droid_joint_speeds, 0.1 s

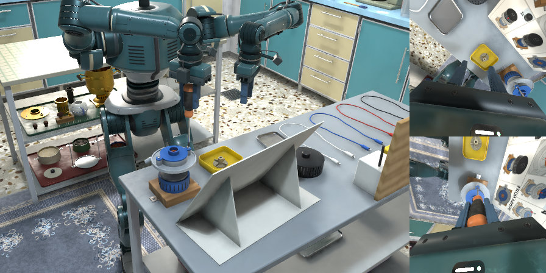R joints 122 10 -109 82 -57 84 119, 457 0 299, 0 0 -100, 81 59 0, 29. L joints 116 56 -104 117 -73 90 -76, 391 224 252, 0 -1 -100, 70 -72 1, 47. Torso joints 397. Base. Camera 1437 -393 822, -78 35 -51, 40 92 2

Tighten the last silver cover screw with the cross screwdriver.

[-0.20, 0.08, 0.30, 0.07, -0.29, 0.20, -1.99, 1.00, 0.00, 0.01, 0.00, 0.01, 0.00, 0.00, 0.00, 0.57, 0.000, 0.000, 0.000, 0.00]
